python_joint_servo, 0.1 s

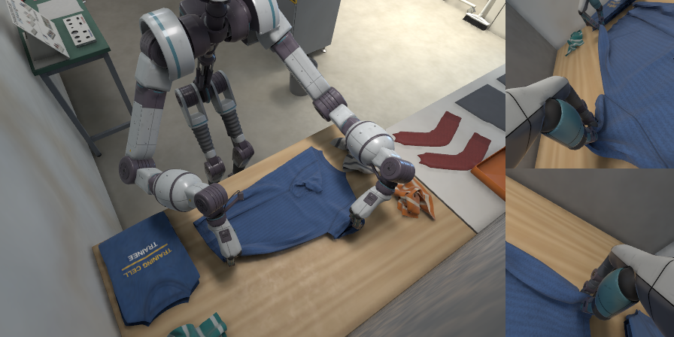R joints 37 35 -11 113 20 -87 34, 691 -345 875, 0 0 -100, 97 -25 0, 0, tips 22 43 154, 33 63 155, 6 64 154. L joints 70 17 -27 66 64 -86 -66, 856 114 883, 11 2 -99, -9 100 1, 0, tips 21 -47 154, 29 -65 155, 5 -61 155. Torso joints 490. Base. Camera 1043 -495 1971, -46 32 -83, 57 82 0
right.servo_j([0.643, 0.613, -0.192, 1.970, 0.341, -1.511, 0.594])
right.gripper.move(0.000)
right.move_thumb(0.022, 0.043, 0.154)
right.move_index(0.033, 0.063, 0.155)
right.move_middle(0.006, 0.064, 0.154)
left.servo_j([1.223, 0.296, -0.469, 1.158, 1.108, -1.497, -1.161])
left.gripper.move(0.000)
left.move_thumb(0.021, -0.047, 0.154)
left.move_index(0.029, -0.065, 0.155)
left.move_middle(0.005, -0.061, 0.155)
torso.move(0.490)
base.move(0.000, 0.000, 0.000)

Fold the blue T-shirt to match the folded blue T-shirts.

right.servo_j([0.680, 0.617, -0.200, 1.915, 0.384, -1.471, 0.535])
right.move_thumb(0.025, 0.076, 0.141)
right.move_index(0.028, 0.042, 0.146)
right.move_middle(0.006, 0.055, 0.149)
left.move_thumb(0.024, -0.079, 0.141)
left.move_index(0.029, -0.042, 0.145)
left.move_middle(0.007, -0.051, 0.149)
